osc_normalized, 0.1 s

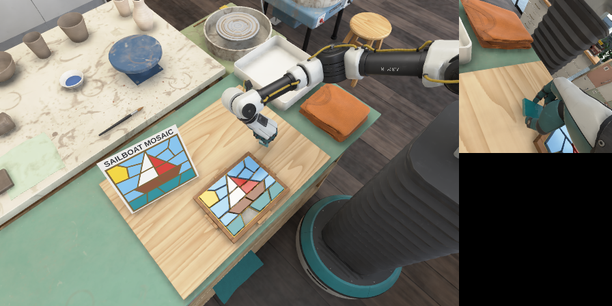R 246 -533 65, -1 2 -100, -53 85 2, 19, tips 15 22 124, 15 68 125, 7 44 65, -9 40 58, -21 39 53. Base. Camera 701 -212 924, -32 -37 -87, -74 68 -1

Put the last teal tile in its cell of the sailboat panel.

[0.143, 0.099, 0.000, 0.002, 0.000, -0.120, 0.91, 0.000, 0.000, 0.000, 0.000, 0.000, 0.000, 0.000, 0.006, -0.009, -0.005, 0.010, -0.007, -0.002, 0.006, -0.004, 0.000, 0.000, 0.000]
